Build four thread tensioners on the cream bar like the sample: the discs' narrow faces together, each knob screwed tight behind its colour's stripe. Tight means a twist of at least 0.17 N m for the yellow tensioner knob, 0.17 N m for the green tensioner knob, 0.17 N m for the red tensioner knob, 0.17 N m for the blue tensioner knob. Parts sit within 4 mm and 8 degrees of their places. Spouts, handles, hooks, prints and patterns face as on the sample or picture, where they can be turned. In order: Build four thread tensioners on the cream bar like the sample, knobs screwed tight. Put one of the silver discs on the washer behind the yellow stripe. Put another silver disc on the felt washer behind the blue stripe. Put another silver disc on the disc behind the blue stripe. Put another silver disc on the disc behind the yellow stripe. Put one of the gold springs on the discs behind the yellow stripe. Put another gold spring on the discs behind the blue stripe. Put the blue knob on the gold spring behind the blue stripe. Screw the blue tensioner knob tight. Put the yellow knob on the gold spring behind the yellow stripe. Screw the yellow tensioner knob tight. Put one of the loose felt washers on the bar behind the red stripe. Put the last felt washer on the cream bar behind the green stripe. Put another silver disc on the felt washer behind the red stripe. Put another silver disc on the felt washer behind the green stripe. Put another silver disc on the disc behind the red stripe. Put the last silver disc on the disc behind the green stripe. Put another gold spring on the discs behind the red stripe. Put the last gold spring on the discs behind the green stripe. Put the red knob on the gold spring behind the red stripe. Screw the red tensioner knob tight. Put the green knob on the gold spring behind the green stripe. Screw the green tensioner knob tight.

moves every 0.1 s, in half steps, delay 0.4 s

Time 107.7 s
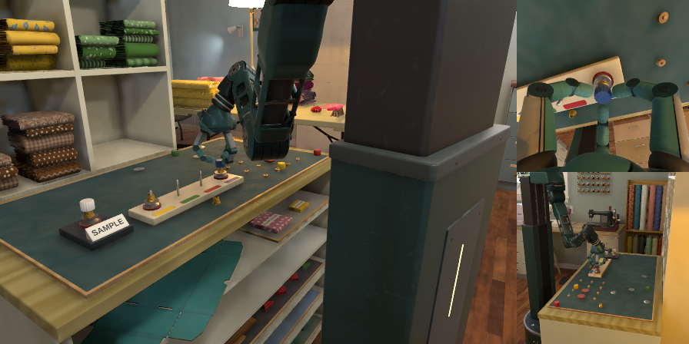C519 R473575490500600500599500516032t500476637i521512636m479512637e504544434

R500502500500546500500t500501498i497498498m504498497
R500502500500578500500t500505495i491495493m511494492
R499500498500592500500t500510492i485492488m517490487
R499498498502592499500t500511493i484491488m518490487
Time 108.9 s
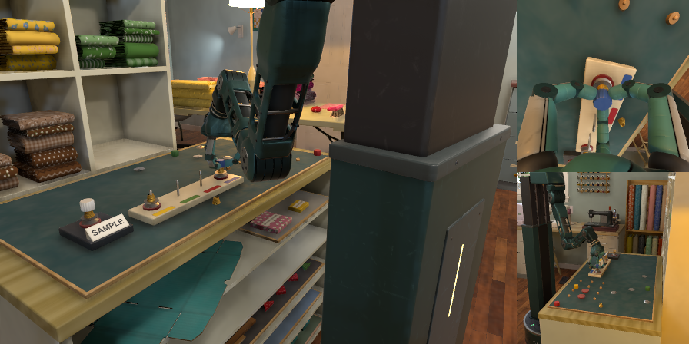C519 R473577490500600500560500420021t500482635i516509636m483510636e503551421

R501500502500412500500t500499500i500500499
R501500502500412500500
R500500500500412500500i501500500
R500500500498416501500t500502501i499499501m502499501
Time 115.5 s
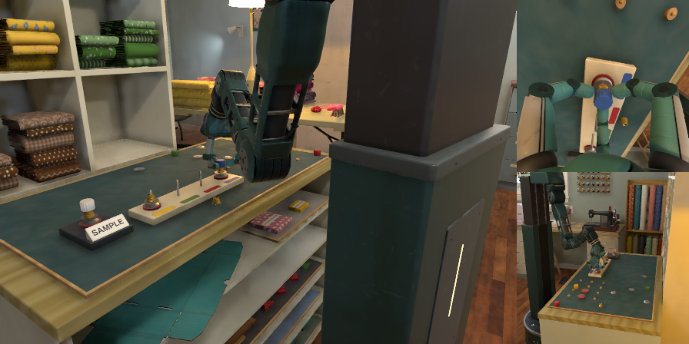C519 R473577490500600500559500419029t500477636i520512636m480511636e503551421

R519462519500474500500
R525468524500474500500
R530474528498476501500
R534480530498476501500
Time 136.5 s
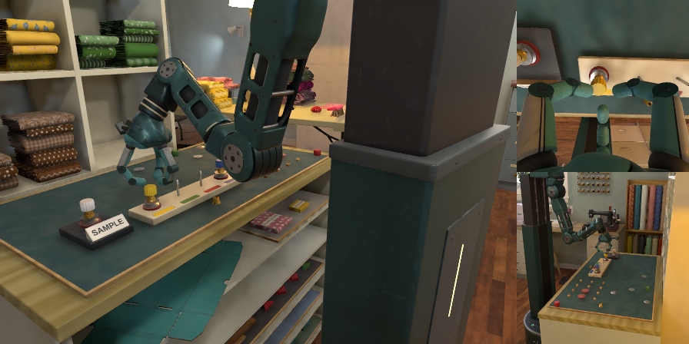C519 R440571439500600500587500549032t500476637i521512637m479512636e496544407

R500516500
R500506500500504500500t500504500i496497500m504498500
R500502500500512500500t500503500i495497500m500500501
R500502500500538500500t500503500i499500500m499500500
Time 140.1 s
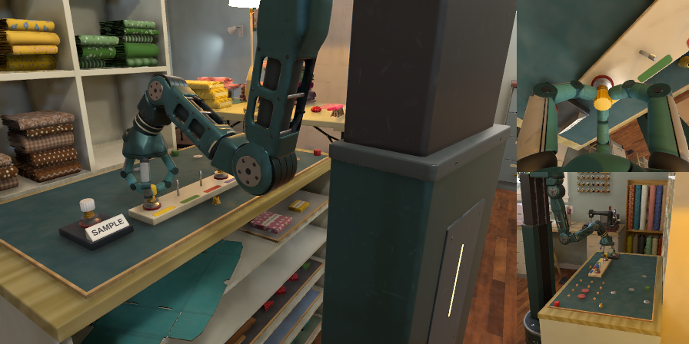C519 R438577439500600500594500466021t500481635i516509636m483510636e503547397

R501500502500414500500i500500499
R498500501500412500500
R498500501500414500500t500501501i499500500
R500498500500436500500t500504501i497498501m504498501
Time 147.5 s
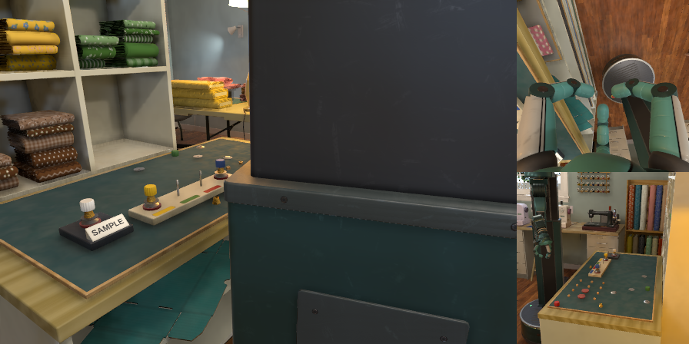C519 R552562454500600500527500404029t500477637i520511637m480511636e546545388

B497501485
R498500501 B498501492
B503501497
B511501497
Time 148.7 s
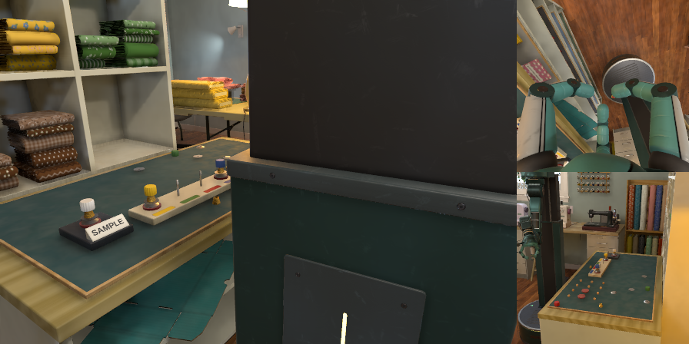C519 R573561458500600500512500401029t500477637i520511637m480511636e557545393

B568498479
B568498479
B566498481
B563499483
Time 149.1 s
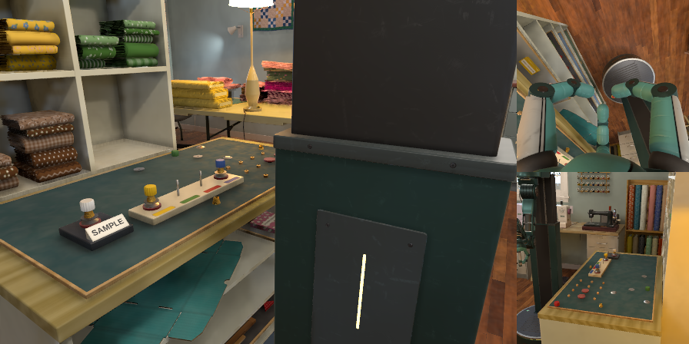C519 R593561482500600500507500400029t500477637i520511637m480511636e572545414

B559499485
B553499485
B546499487
B537499490
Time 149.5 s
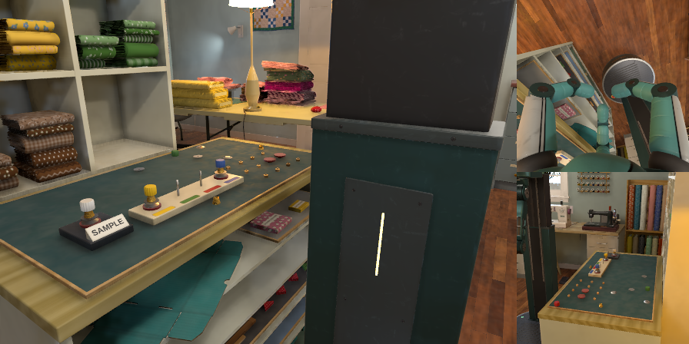C519 R613562502500600500501500400029t500477637i520511637m480511636e590545437

B529499493
B519499496
B510499499
hold
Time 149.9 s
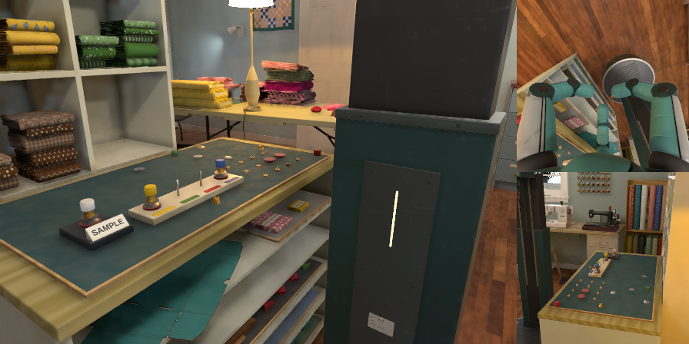C519 R633562520500600499496499400029t500477637i520511637m480511636e606545456

hold
hold
hold
hold
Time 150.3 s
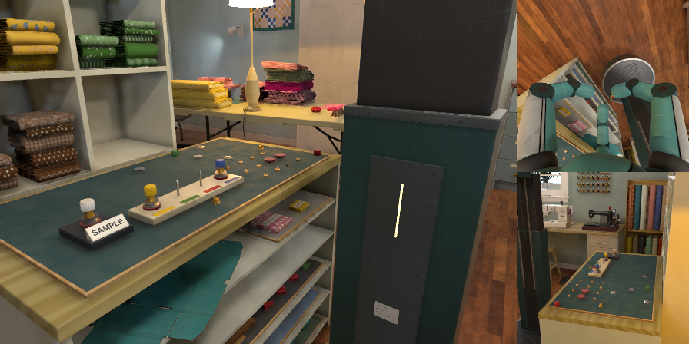C519 R639562525500600500495499400029t500477637i520511637m480511636e612545463

B500500501
B501500504
B502500510
B503500518
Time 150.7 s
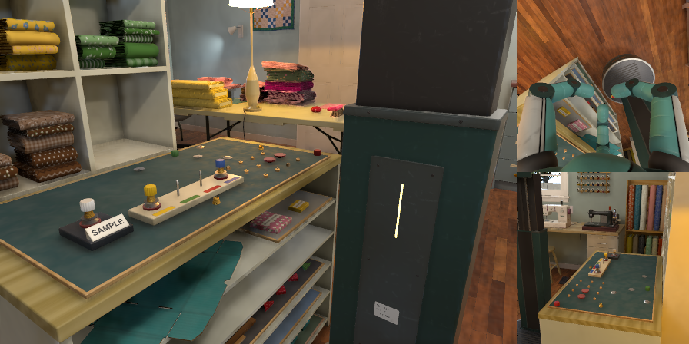C519 R639561525500600500495500400029t500477637i520511637m480511636e612545462

B505500526
B506500533
R498500501 B507500540
B508500546
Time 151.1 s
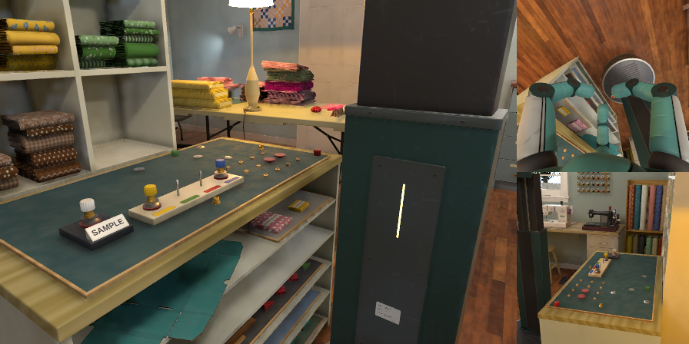C519 R637561526500600500497500400029t500477637i520511637m480511636e612545463

B510500551
B511501557
B512501562
B512501566
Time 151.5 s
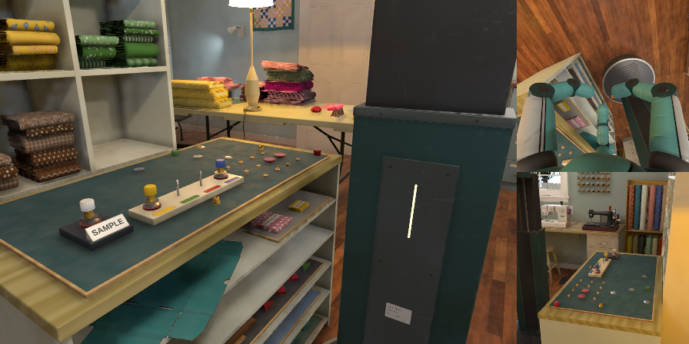C519 R628561533500600500507500400029t500477637i520511637m480511636e610545467

R498500501 B513501571
B514501575
B515501578
B515501580
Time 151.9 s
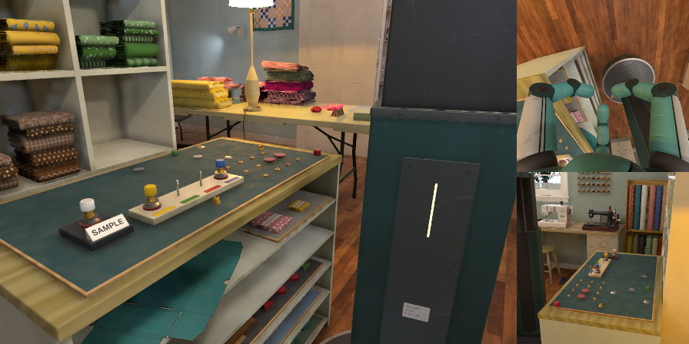C519 R611561543500600500525500403029t500477637i520511637m480511636e605545474

B515501583
B515501585
B516501585
B516501584
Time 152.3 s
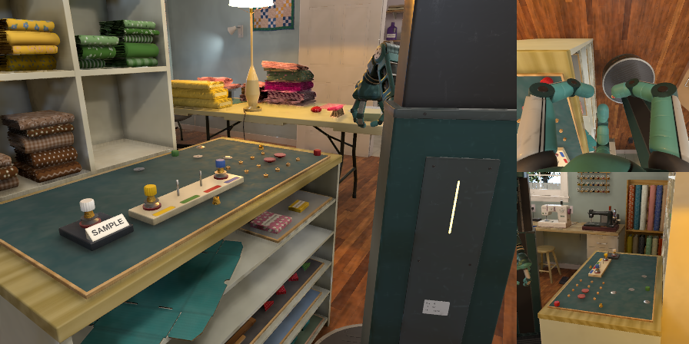C519 R587561550500600500546500411029t500477637i520511637m480511636e597545482

B516501584
B515502583
B515502581
R499500498 B514501577
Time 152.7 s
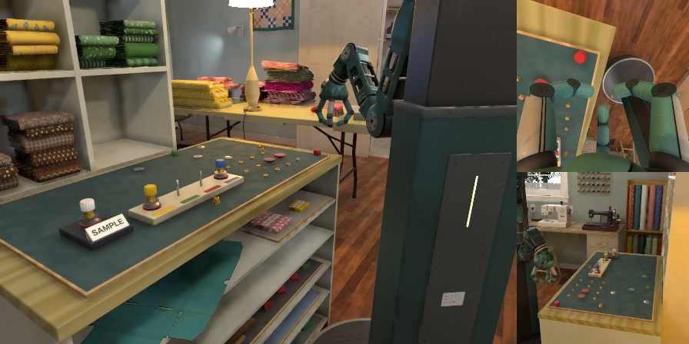C519 R559561552500600500567500426029t500477637i520511637m480511636e586545488

B514501574
B513501571
B513501567
B512501562
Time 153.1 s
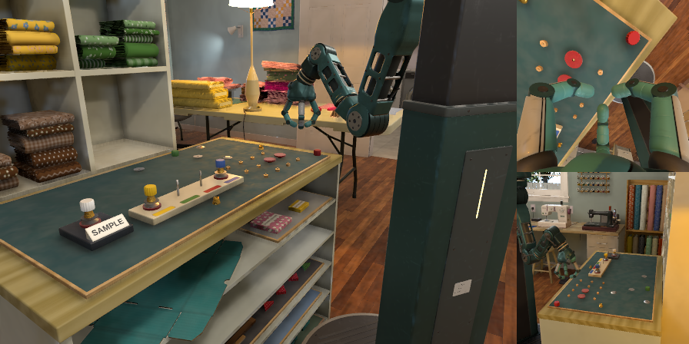C519 R535562547500600500582500442029t500477637i520511637m480511636e574545492

B511501556
B509501550
B508501544
R503498501 B507501539
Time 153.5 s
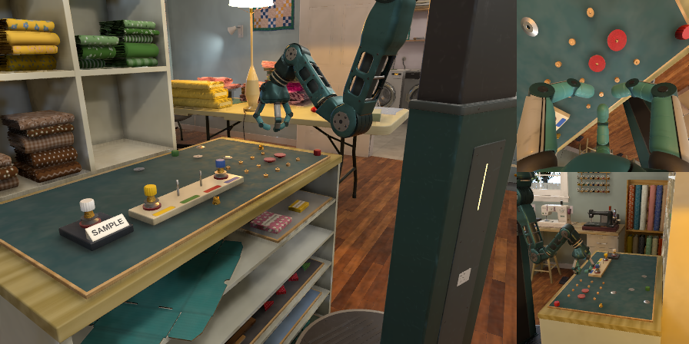C519 R510562537500600500593500464029t500477637i520511637m480511636e563545492

B506501532
B505501525
B504501518
B502501511
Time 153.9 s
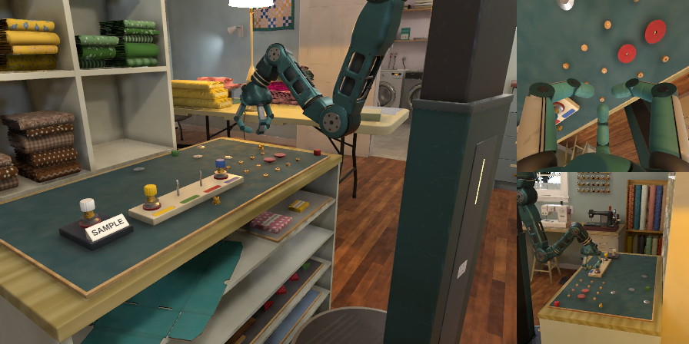C519 R497562527500600500598500478029t500477637i520511637m480511636e555545491

R501500502 B501501505
hold
hold
hold
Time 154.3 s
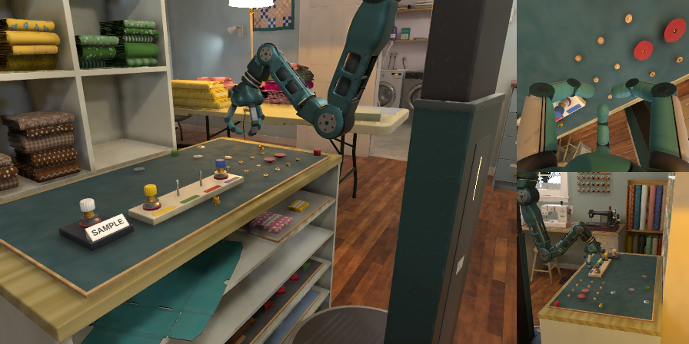C519 R491561522500600500599500485029t500477637i520511637m480511636e551545490

R506490506500504500500t500495500i505503500m495503500 B500500500
R515480516500510500500t500492500i507504500m493504500
R532486539500520500500
R549502557500530500500
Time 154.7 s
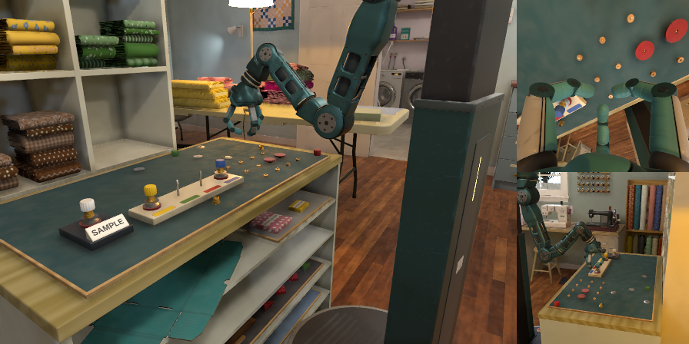C519 R491561522500600500599500486029t500477637i520511637m480511636e550545490

R557528563500536500500
R556550561500536500500
R544572550502530499500
R529584534502520499500
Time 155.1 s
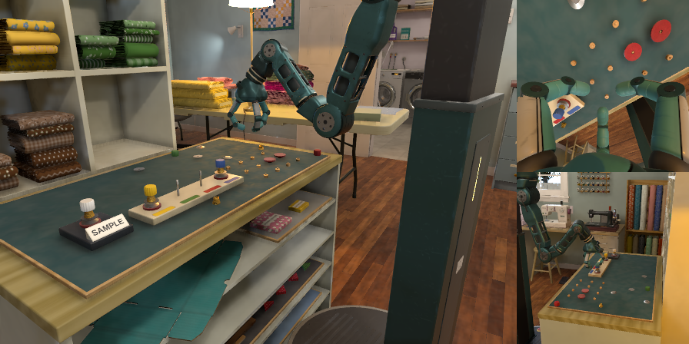C519 R496559528500600500597500475043t500470637i526515637m474515636e551545491

R516582518502510499500
R507570507503504501500
R504552502
R501534502
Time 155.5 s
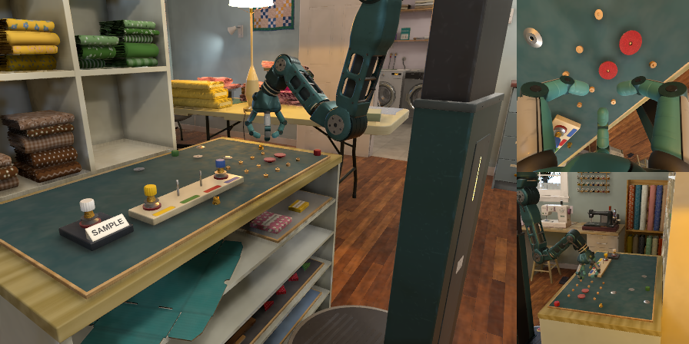C519 R507571540500600499588500452045t500469637i527515637m473515637e558546489

R500516500500500500500
R499504498
hold
hold
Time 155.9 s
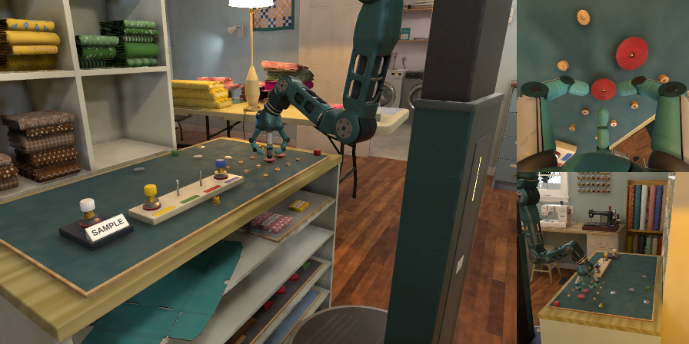C519 R509585542500600500586500449045t500469637i527515637m473515637e563548484

hold
R502510499
R502520499t500501500i497499500m502499500
R500518500t500503500i497498500m503498500
R500508500t500502500i499500500m501500500
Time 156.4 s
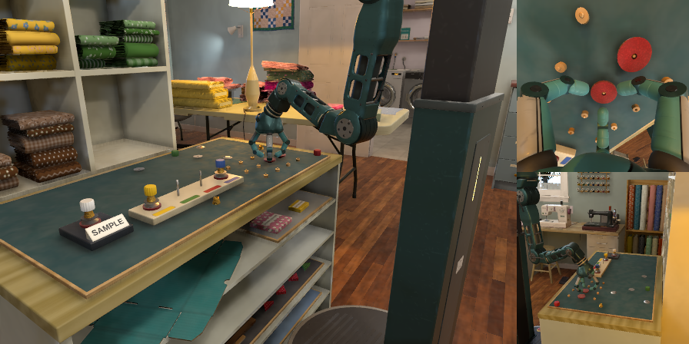C519 R508586542500600500586500449045t500469637i527515637m473515637e564548484

R500504500t500502499i500500499m501500499
Rt500502500i499499500m501499500
Rt500501500
Ri499499500
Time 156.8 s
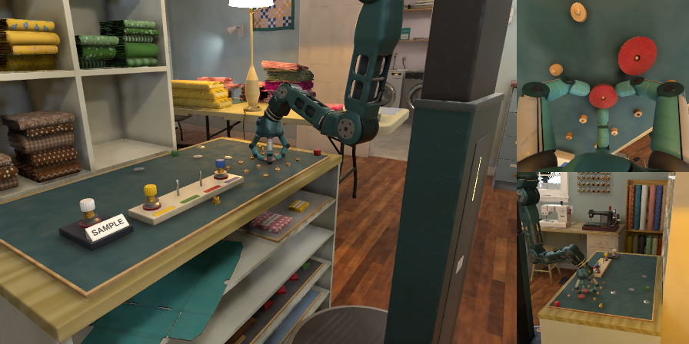C519 R509590541500600500586500449041t500471637i525514637m475514636e564548483

Ri499499500
hold
R500498500
R500490500
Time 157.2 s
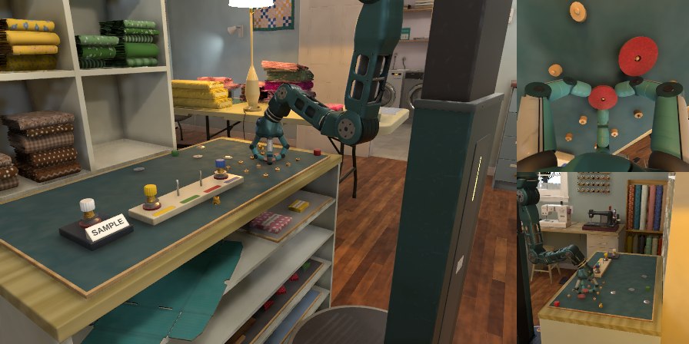C519 R509590541500600500586500449039t500472637i524514637m476514636e564548483

R500480500
R498466497
R493454490500496500500
R481448474500490500500
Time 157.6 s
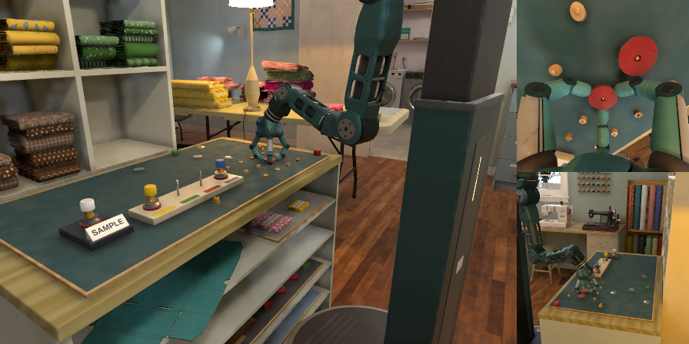C519 R509590541500600500586500449039t500472637i524514637m476514637e564548483

R469446456500484500500
R457452437500476500500
R448460424497470499500
R443470416497466499500
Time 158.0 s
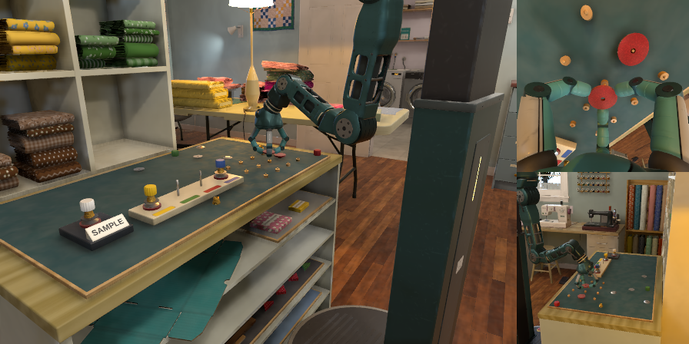C519 R508581540500600500587500451039t500472637i524514637m476514637e563548484

R439478413500466500500
R439484413500466500500
R440486410498466501500
R440490410498468501500
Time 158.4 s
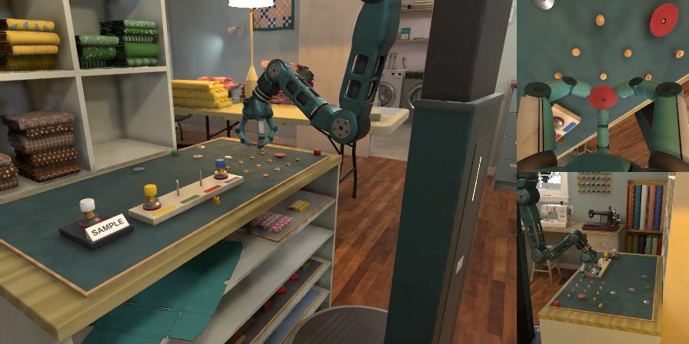C519 R497571525500600500595500469039t500472637i524514637m476514637e560547484

R438494412498468501500
R438498412498470501500
R440498410498472501500
R442502414498474501500
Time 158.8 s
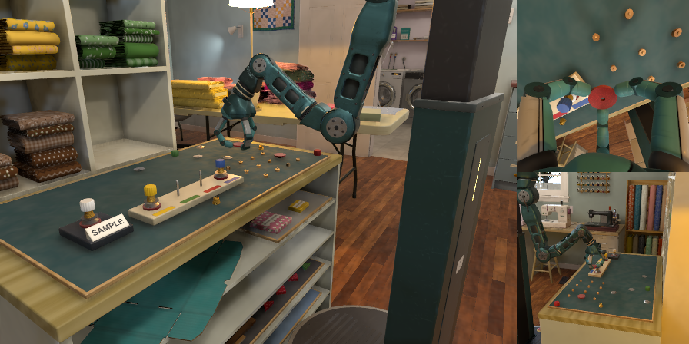C519 R484568506500600501600500494039t500472637i524514637m476514637e554546483

R445508419498476501500
R455520434498480501500
R467530452498486501500
R482530476
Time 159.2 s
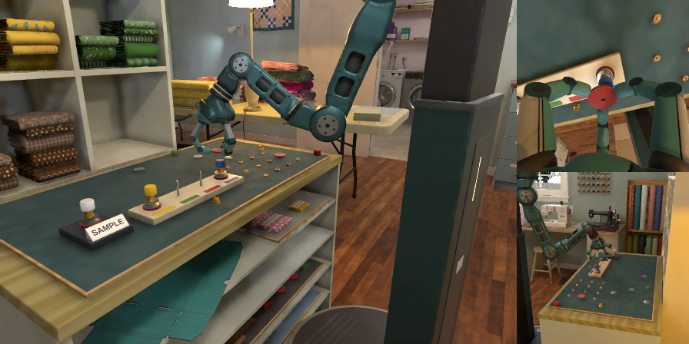C519 R470567486500600501599500517039t500472637i524514637m476514637e545544480

R495526492498498501500
R502516499
R501506502
hold
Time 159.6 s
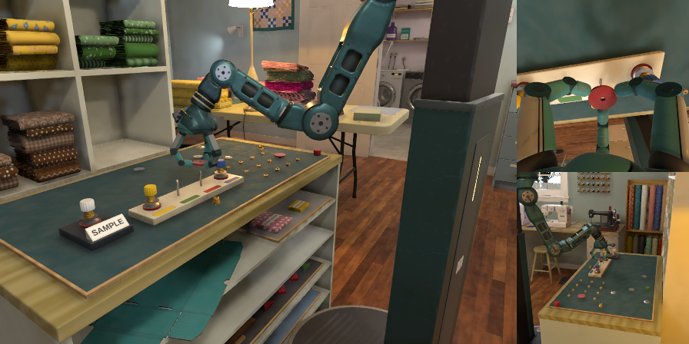C519 R461572473500600500595500530039t500472637i524514637m476514637e538542476

hold
hold
R501502502
R501506502
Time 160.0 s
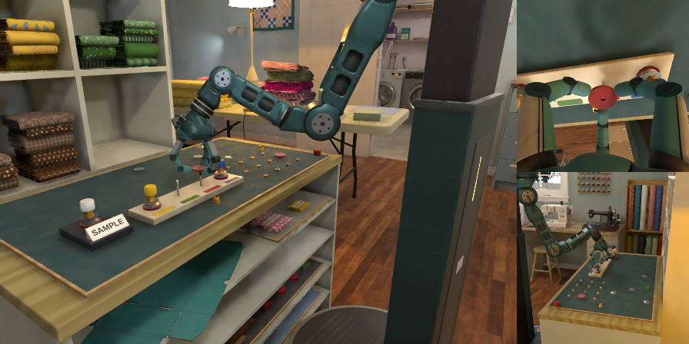C519 R461575473500600500595500530039t500472637i524514637m476514637e539542476

R501508502
R500506500
R500504500
hold
hold
